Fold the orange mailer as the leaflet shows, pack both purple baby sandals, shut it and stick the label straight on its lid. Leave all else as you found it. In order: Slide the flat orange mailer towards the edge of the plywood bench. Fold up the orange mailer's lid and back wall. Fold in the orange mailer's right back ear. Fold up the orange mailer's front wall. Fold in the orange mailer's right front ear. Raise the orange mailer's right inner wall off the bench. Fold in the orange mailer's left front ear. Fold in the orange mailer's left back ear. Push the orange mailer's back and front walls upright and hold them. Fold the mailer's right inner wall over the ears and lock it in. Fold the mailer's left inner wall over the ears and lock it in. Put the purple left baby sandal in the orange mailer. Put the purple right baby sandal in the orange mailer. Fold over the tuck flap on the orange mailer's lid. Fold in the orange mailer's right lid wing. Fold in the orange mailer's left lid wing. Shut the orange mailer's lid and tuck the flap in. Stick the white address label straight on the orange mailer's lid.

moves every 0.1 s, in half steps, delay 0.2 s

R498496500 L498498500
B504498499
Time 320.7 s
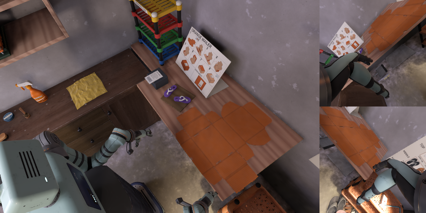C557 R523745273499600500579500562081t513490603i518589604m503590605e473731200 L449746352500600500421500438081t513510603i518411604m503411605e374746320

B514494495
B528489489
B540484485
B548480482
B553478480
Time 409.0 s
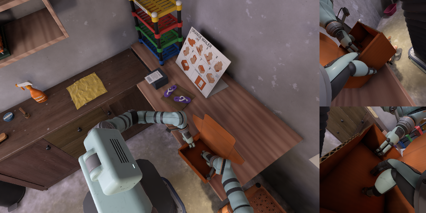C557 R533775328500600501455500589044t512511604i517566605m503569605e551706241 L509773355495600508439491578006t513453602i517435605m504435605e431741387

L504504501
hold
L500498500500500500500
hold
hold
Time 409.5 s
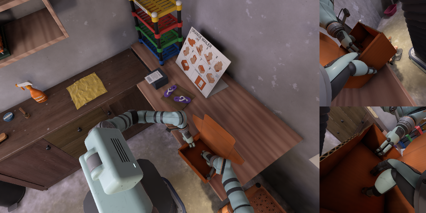C557 R533775328500600500455500589044t512510604i517566605m503569605e551706241 L510773355496600507439492579006t513454603i518436605m504435605e430741388

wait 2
Lt500495498i500503499m500502499
Lt500501500i500501500m500501500
Li500499500m500499500
Lt500501500i500498500m500498500
Lt500502500i500498500m500497500
Lt500503500i500497500m500497500
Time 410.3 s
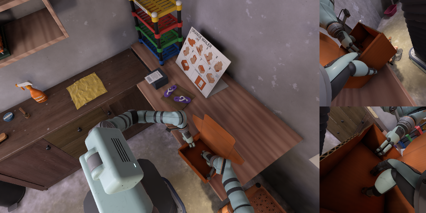C557 R533775328500600500455500589044t512510604i517565605m504569604e551706241 L510773355496600507439492579008t513455603i518435605m504435605e430741388

Lt499515501i500492500m500492500
Lt500523502i500487500m500487500
Lt500530502i500484500m500483500
Lt500533501i500487500m500484500
Lt499527500i500491499
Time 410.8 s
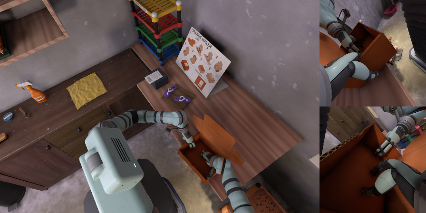C557 R533775328500600500455500589044t512510604i517565605m504569604e551706241 L510773355496600507439492579034t513470604i518424606m504424605e430741388

Li500495499
hold
Lt500503499i500499500
Li500501500m500501500
Li500502501m500503500
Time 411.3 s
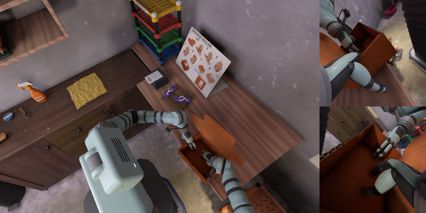C557 R533775328500600500455500589044t512510604i517565605m504569604e551706241 L510773355496600507439492579077t512501605i518412605m503411605e430741388

Li500503501m500504500
Li500504500m500505500
Li500505500m500505500
Li500504500m500505500
hold
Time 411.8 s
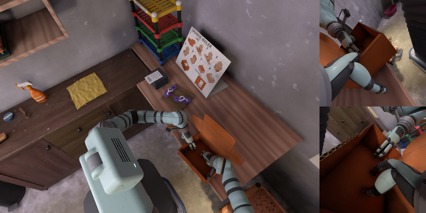C557 R533775328500600500455500589044t512510604i517565605m504569604e551706241 L510773355496600507439492579075t512502604i518415606m503414605e430741388

hold
L502510498
L503526495498500498500
L503532493493500495500
L503532493491498495500
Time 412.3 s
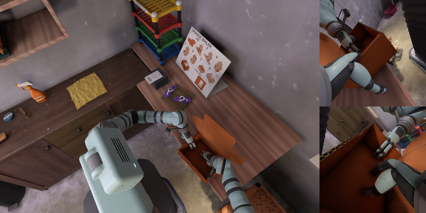C557 R533775328500600500455500589044t512510604i517565605m504569605e551706241 L510773355497600506439493579070t513502604i518419606m504419605e430742387

L502520500493498497500
L498512502498500498500
L499500504
L500486502
R498504500496498499500 L500458500
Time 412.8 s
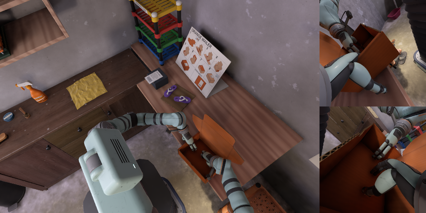C557 R533775328500600501455499589044t512511604i517567605m503570605e551706241 L511775353501600500438500578070t513502604i518419606m504419605e429744385

R493476505498492498500 L500428500
R491442508500490498500 L500412498e521464529
R492414499500492500500t500498500i500502500 L497408496e525460528
R492400489 L489426506500486502500
R499396480 L474460527501458504500
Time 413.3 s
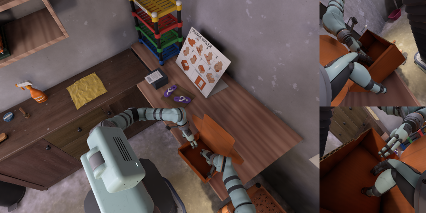C557 R533770330500600500451500587048t513509604i518569605m504570605e552703241 L511762353500600501438500578070t513502604i518419606m504419605e431738391

R513414459500504500500 L464484541501438504500
R537446431500510500500 L463492545501430504500e442498514
R552468412498512500500 L463494547503430506500e449496511
R557474405498512502500 L463492545503432506500e453488512
R559474405500514502500 L470494552503434504500e461486511
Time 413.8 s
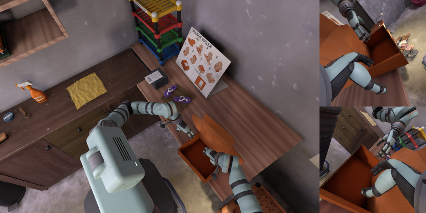C557 R536747321500600501453500588050t513508604i518570605m504570605e554689229 L505751361497600501412497547070t513502604i518419606m504419605e423732397

R559476405500514500500 L483498566502434502500e471490507
R557474407498512500500 L495504580502436502500e483492505
R555474407498512500500 L506506592502438500500e492496501
R543480428498510500500 L513510599502440498500
R521490466 L515510601504440497500
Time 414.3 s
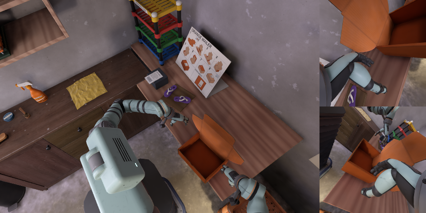C557 R554740292500600501465499594050t513508604i518570605m504570605e545680201 L499751381494600500402494480070t513502604i518419606m504419605e412729400

L515510603504440497500
L515510603503440495500
L515508601503440495500
L515508599504438497500
L515508599504440497500
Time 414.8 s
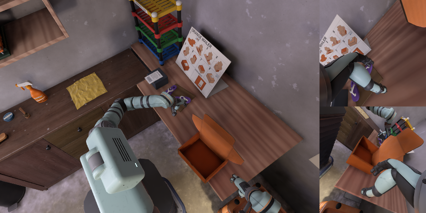C557 R558738286500600500468500595050t513508604i518570605m504570605e543678198 L503754406497600498425497434070t513502604i518419606m504419605e415729400

L515508599504440497500
L512518583504450497500
L509534553504466497500
L505534528502482500500
L501516508
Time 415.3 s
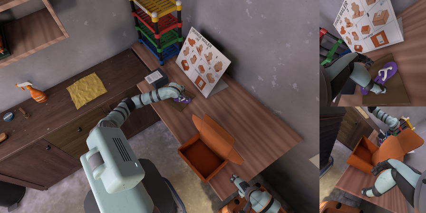C557 R558738286500600500468500595050t513508604i518570605m504570605e543678198 L507758434500600500473500404070t513502604i518419606m504419605e428729399

hold
hold
L498498498
hold
R500498500
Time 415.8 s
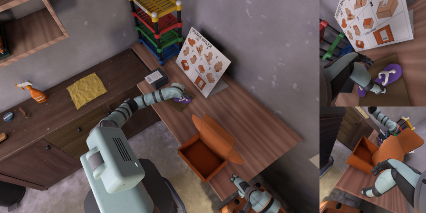C557 R558738286500600500468500595050t513508604i518570605m504570605e543678198 L507762436500600500477500403070t513502604i518419606m504419605e429729398

hold
hold
hold
L498530498
L498560500
L498558500
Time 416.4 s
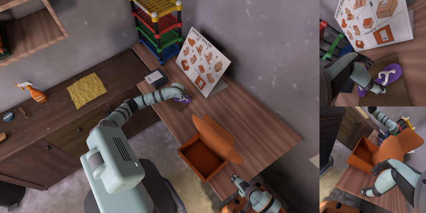C557 R558738286500600500468500595050t513508604i518570605m504570605e543678198 L507764436500600500477500403070t513502604i518419606m504419605e428730398

L500540498
L498520498
hold
hold
hold
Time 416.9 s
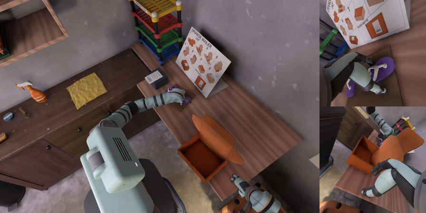C557 R558738286500600500468500595050t513508604i518570605m504570605e543678198 L507774436500600500477500403070t513502604i518419606m504419605e428733396

Lt500496500i500502500m500503500
Lt500494500i500504500m500505500
Lt500494500
Lt500494500i500504500m500505500
Lt500494500i500504500m500505500
Lt500494500i500504500m500505500
Lt500495500i500504500m500505500
Lt500495500i500504500m500505500
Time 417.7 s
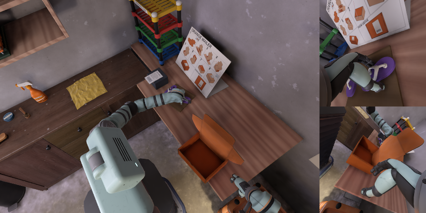C557 R558738286500600500468500595050t513508604i518570605m504570605e543678198 L507774436500600500477500403055t513493604i518425606m504426605e428733396

Lt500495500i500504500m500505500
Li500504500m500505500
Lt500496500i500504500m500505500
Lt500501500i500504500m500501500
Li500505500
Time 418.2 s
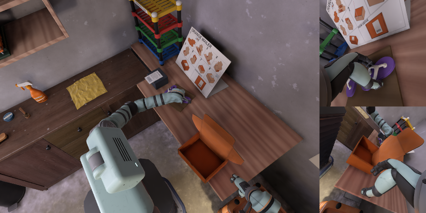C557 R558738286500600500468500595050t513508604i518570605m504570605e543678198 L507774436500600500477500403044t513487604i518430606m504433605e428733396

Lt500497500i500502500m500501500
Lt501490499i500504499m500503499
Lt501484498i500506499m500505499
Li500507499
Lt501486498i500509499m500506499
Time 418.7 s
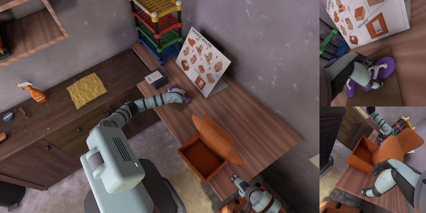C557 R558738286500600500468500595050t513508604i518570605m504570605e543678198 L507774436500600500477500403040t513486604i518433605m504435605e428733396

Lm500507499
Li500510499
hold
L500492500
L500468498
L497442494500504500500t500487497i499506499m500504499
L492432475500526500500
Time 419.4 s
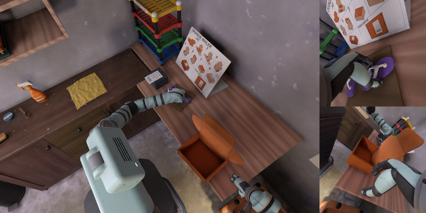C557 R558738286500600500468500595050t513508604i518570605m504570605e543678198 L507774436500600500477500403035t513484604i518436605m504437605e428732396

L488432451500550500500e453478524
L483438434500564500500e441474524
L481448422500570500500
L478462408500572500500
L479478398498570500500
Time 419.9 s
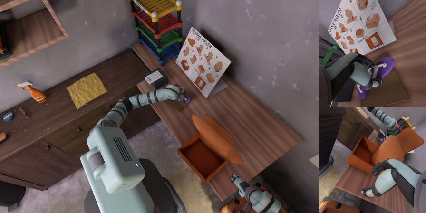C557 R558738286500600500468500595050t513508604i518570605m504570605e543678198 L506758427500600501448501415034t513483604i517436605m504437605e419728401

L478486392498570502500
L477486390498570502500
L475486391498570500500
L480486392498570500500
L498488395498570502500e520504501
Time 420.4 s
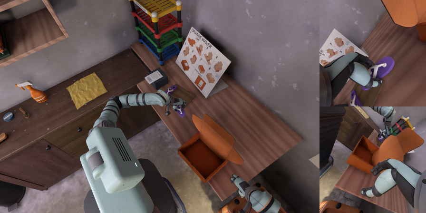C557 R558738286500600500468500595050t513508604i518570605m504570605e543678198 L500751400500600502407501465034t513483604i517436605m504437605e407724403

L521492395498572502500e552514497
L535494397498572500500e572516496
L541494396498570500500e586514492
L543494395498570500500e597512484
L545494397498566500500e602508477
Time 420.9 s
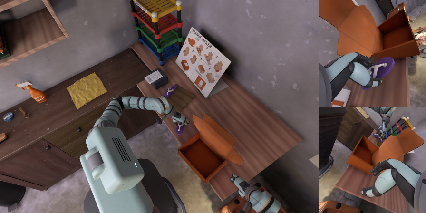C557 R558738286500600500468500595050t513508604i518570605m504570605e543678198 L502749372500600502404500529034t513482604i517436605m504437605e414725402

L553498404498550500500e604510466
L562502410498532500500e602512456
L566506414500520500500e595510449
L569508417500514498500e590508442
L569510419500510498500e583506437
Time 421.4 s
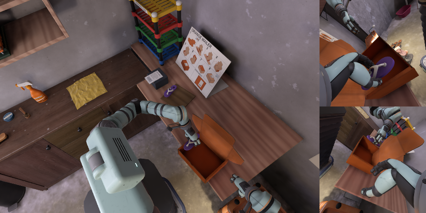C557 R558738286500600500468500595050t513508604i518570605m504570605e543678198 L519750343500600501432499574034t513482604i517436605m504437605e446728392

L564514424500508498500
L540534451
L515558479
L503570493500500498500
L501568496
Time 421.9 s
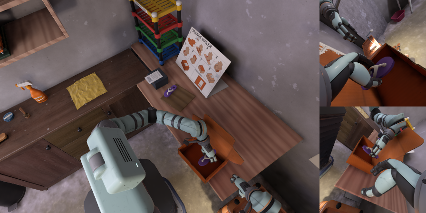C557 R559738285500600500468500595050t513508604i518570605m504570605e543678198 L534755326500600501438499579034t513482604i517436605m504437605e460730380

L500554498
L500540498
L498534500
L498526500
L498514502
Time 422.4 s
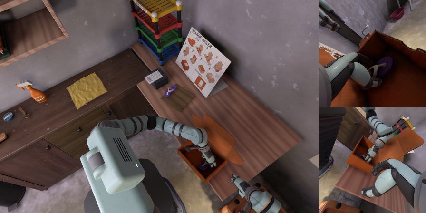C557 R559738286500600500468500595050t513508604i518570605m504570605e543678198 L535772324500600501439499579034t513482604i517436605m504437605e457738375

L498502500
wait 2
Lt500495499i500504499m500502499
L496492501t500501500i500500501m500501500
L494468503i500499500m500499500
L495442505t500501500i500498500m500498500e508482513
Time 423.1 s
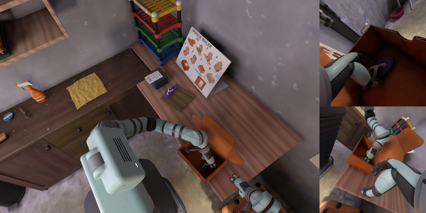C557 R559738286500600500468500595050t513508604i518570605m504570605e543678198 L535775324500600501439500579034t513483604i517436605m503437605e456739374

L488430510t500501500i500498500m500497500
L479422518t500502500i500497500m500497500
L469410530t500509500i500492500m500492500
L458408542498496500500t500509500
L447442558498470500500t500507500i500496500m500495500
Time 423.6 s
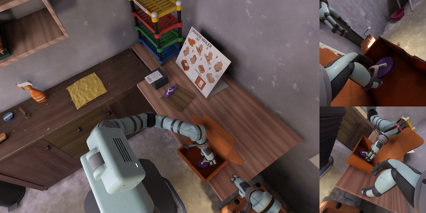C557 R559738285499600500468500595050t513508604i518570605m504570605e543678198 L532759327501600501438500579041t513486604i517432606m503433605e457731382

L441480569500444502500t500503500e425504549
L439498573500432502500i500501500
L442500575498428500500
L442500575500428500500
L441502573500430500500e424502521
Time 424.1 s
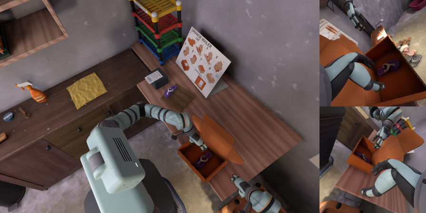C557 R558738286500600500468500595050t513508604i518570605m504570605e543678198 L518749344500600501412500547055t512494604i517427605m503427605e438729395

L441502573500428500500e430502516
L442502575500428500500e435496513
L444500576500430502500e443492512
L449500580500430502500
L462504590500428500500
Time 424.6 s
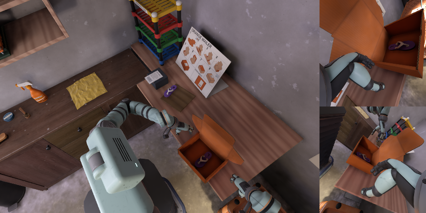C557 R558738286500600500468500595050t513508604i518570605m504570605e543678198 L502750365501600500402501481055t512494604i517427605m503427605e418729400

L478508599502428500500
L488508606502430502500
L488508606500430502500
L488506606500430502500
L486506606502430502500
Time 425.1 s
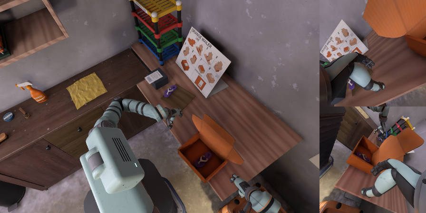C557 R558738286500600500468500595050t513508604i518570605m504570605e543678198 L495751388501600500429501429055t512494604i517427605m503427605e412726402

L486506606502430500500
L488506606502428500500
L488506606502428500500
L488506606500430500500
L487508604500430500500
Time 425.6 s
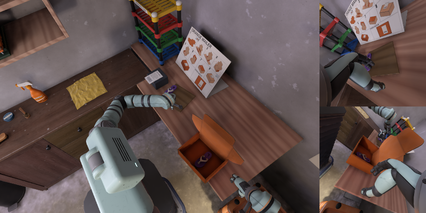C557 R558738286500600500468500595050t513508604i518570605m504570605e543678198 L492753417501600500488500401055t512494604i517427605m503427605e416724403

L487508604500430502500
L487506604500430502500
L486508600502434500500
L488524571502450500500
L493536540502470500500
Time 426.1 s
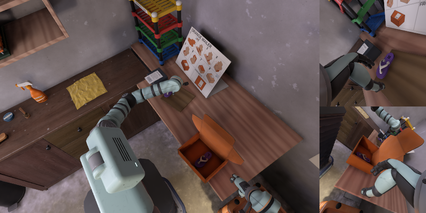C557 R558738286500600500468500595050t513508604i518570605m504570605e543678198 L488756448500600499558499418055t512494604i517427605m503427605e434719403

L495524517
L497506505
L498498498500500500500
hold
hold
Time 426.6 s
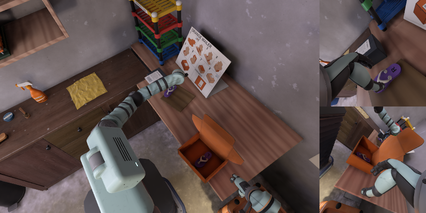C557 R558738286500600500468500595050t513508604i518570605m504570605e543678198 L487762457500600500572500431055t512494604i517427605m503427605e439718402

hold
hold
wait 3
L500528498t500505500i500495500m500494500
L500558498t500508500i500492500m500492500
L500556498
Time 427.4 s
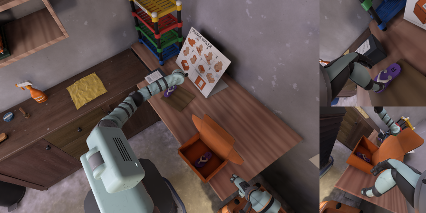C557 R558738286500600500468500595050t513508604i518570605m504570605e543678198 L487762457500600500572500431055t512494604i517427605m503427605e439718402

L498540498
L498520498
hold
hold
hold
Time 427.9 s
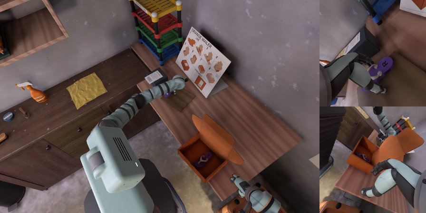C557 R558738286500600500468500595050t513508604i518570605m504570605e543678198 L488774457500600500572500431071t512502604i517419605m503420605e442720400

hold
Lt500494500i500504500m500505500
hold
Lt500494500i500504500m500505500
Lt500494500i500504500m500505500
Lt500494500i500504500m500505500
Lt500494500i500504500m500505500
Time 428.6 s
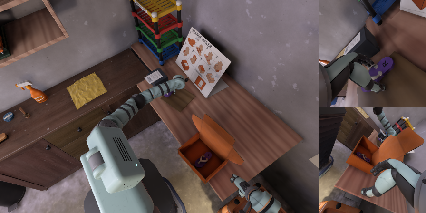C557 R558738286500600500468500595050t513508604i518570605m504570605e543678198 L488774457500600500572500431059t512496604i517424605m503425605e442720400

Lt500495500i501504500m500505500
Lt500495500i501504500m500505500
Lt500495500i500504500m500505500
Li500504500m500505500
Lt500501500i500505500m500500499
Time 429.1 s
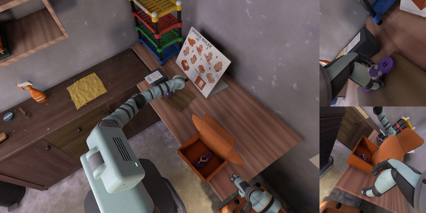C557 R558738286500600500468500595050t513508604i518570605m504570605e543678198 L488774457500600500572500431046t513489604i518429605m503432605e442720400

Li500505500m500499500
Li500505500m500499500
Li500505500
Lt500499500i500501500
Lt500493500i500503500m500502500
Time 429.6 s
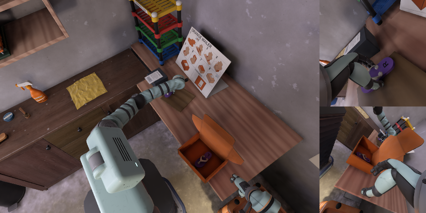C557 R558738286500600500468500595050t513508604i518570605m504570605e543678198 L488774457500600500572500431044t513490604i518436606m503432605e442720400

Lt501487499i500506499m500504499
Lt501485498i500508498m500505499
Li499509498
Lt501486498i499511498m500505499
Lm500505499
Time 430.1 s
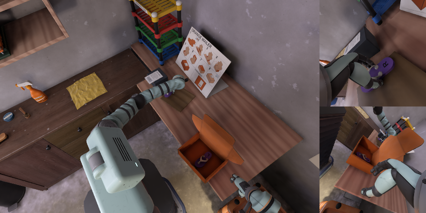C557 R558738286500600500468500595050t513508604i518570605m504570605e543678198 L488774457500600500572500431038t513486604i518437605m503434605e442720400

hold
hold
L497468496
L497440494500504500500
L499438482500524500500
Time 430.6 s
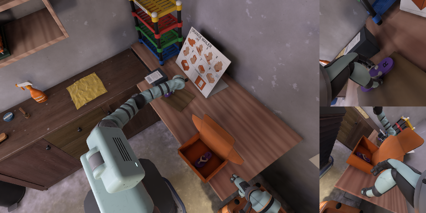C557 R558738286500600500468500595050t513508604i518570605m504570605e543678198 L488772457500600500572500431035t513485604i517439605m503436605e441720400

L501446467500548500500e438502519
L502452455500564500500e426498521
L503456449500570502500e426492519
L504462439500572502500
L508468428498572500500
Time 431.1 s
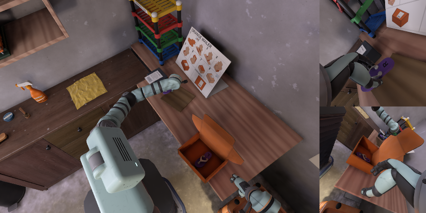C557 R558738286500600500468500595050t513508604i518570605m504570605e543678198 L488759449501600501542501409035t513485604i517439605m503436605e428720404

L511478411498570500500
L511486397498568500500
L512490390498566500500
L512490390498566500500
L512490390498568500500
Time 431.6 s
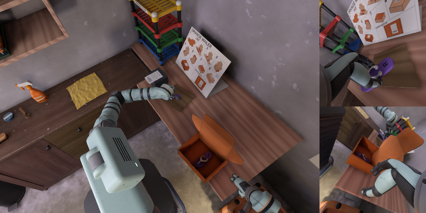C557 R558738286500600500468500595050t513508604i518570605m504570605e543678198 L492753424500600502472502404034t513484604i517439605m503436605e410718406

L512490392498568500500
L514490392498568500500
L514490390498568500500
L514490394498570500500
L517492400498570500500
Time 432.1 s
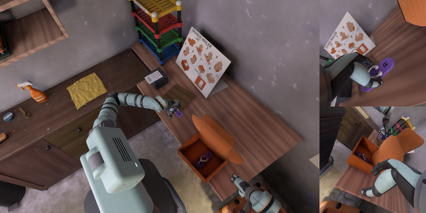C557 R558738286500600500468500595050t513508604i518570605m504570605e543678198 L495751397500600502424501435034t513484604i517439605m503436605e407719405

L523494411498570500500
L529494420498574500500
L532494424498574500500
L532494426498574500500e552512493
L532494426498574500500e559514490
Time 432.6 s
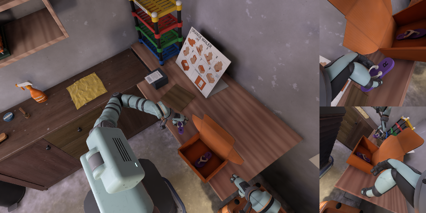C557 R558738286500600500468500595050t513508604i518570605m504570605e543678198 L502749371500600501400500502034t513484604i517439605m503436605e415720405

L532496426498574500500
L534496427500572498500
L539498429500568498500
L553510430498558500500
L561526439498544500500
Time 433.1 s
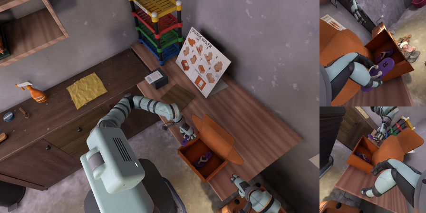C557 R558738286500600500468500595050t513508604i518570605m504570605e543678198 L512749351500600501424499565034t513484604i517439605m503436605e434723401

L542546462500522500500e547534455
L515562483500506498500
L503568493
L499566496
L500554498
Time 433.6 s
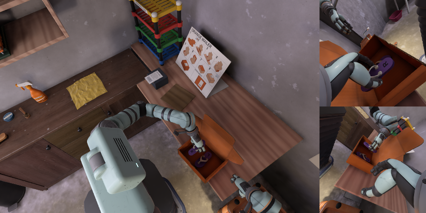C557 R559738285499600500468500595050t513508604i518570605m504570605e543678198 L522761342500600500439500579034t513484604i517439605m503436605e445729393

L500540498
L498532500
L498526500
L498514500
hold
